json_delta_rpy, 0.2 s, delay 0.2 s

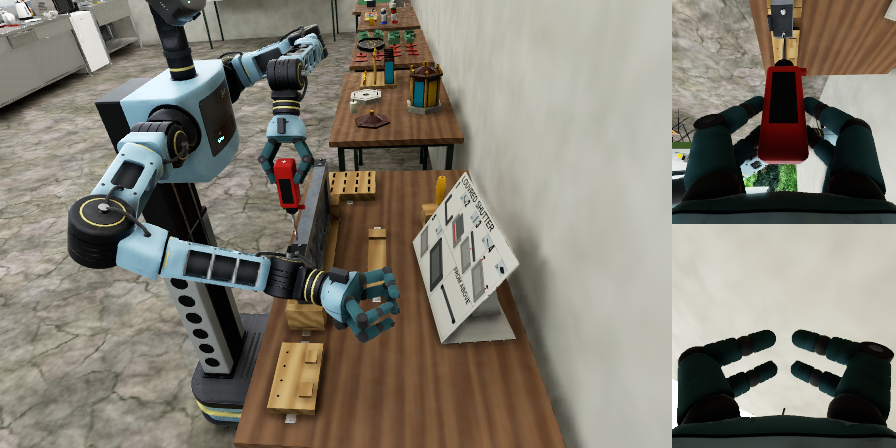R 571 -538 389, 94 -34 0, 34 94 0, 13, tips 19 -15 109, 19 15 109, -19 15 109, -19 -15 109. L 330 -217 454, -2 -52 -86, 100 -3 0, 35, tips 18 25 130, 19 -26 131, -19 -26 130, -19 26 130. Base. Camera 548 -986 892, -12 80 -59, 99 10 -8

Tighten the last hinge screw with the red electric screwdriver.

{"right": {"position": {"x": -0.1, "y": 0.5, "z": 0.2}, "grip": 0.11}, "left": {"position": {"x": 0.1, "y": 1.2, "z": -0.3}, "grip": 0.18}}
